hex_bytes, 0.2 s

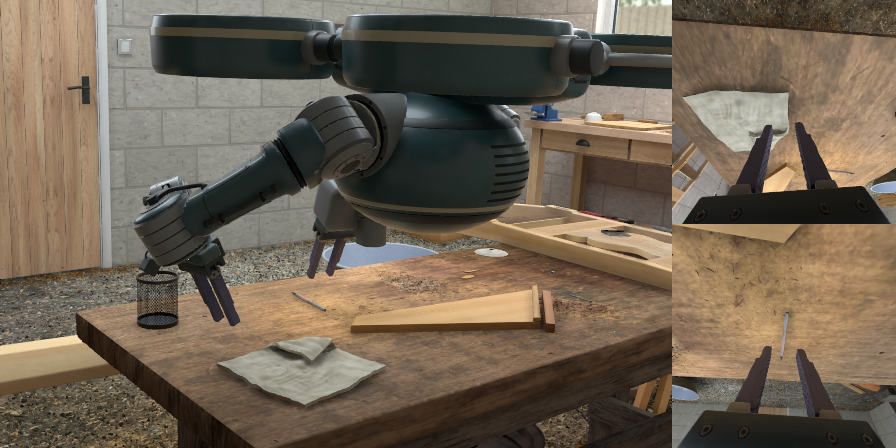R -15 449 1662, -23 91 35, -84 0 -54, 36. L -171 441 1320, 35 91 23, -71 9 70, 32. Camera 1253, 1 20 98, 100 -4 0

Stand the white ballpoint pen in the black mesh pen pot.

83F80B8D480B7FF81A8DA800800800800800800982
